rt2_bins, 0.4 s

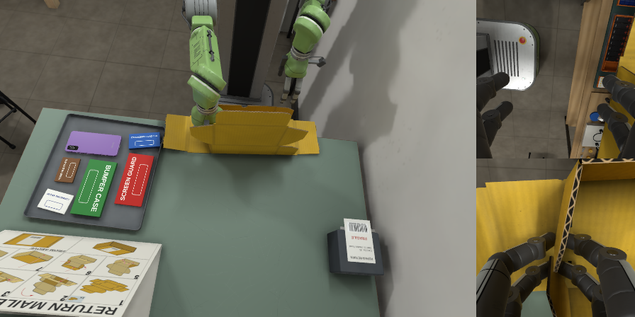R 536 -115 17, 1 0 -100, -7 100 0, 0, tips 19 -5 146, 18 9 146, -18 7 146, -18 -7 146. L 343 139 68, 0 -1 -100, 100 6 0, 100, tips 18 58 147, 18 -58 147, -18 -58 146, -18 58 146. Base. Camera 976 -60 808, -41 6 -91, -7 99 10

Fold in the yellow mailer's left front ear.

0 128 128 128 128 128 128 255 128 128 128 128 128 128 128 128 128 128 128 128 156 139 95 128 128 130 52 128 128 128 128 128 128 128 128 128 128 128 128 128 128 128
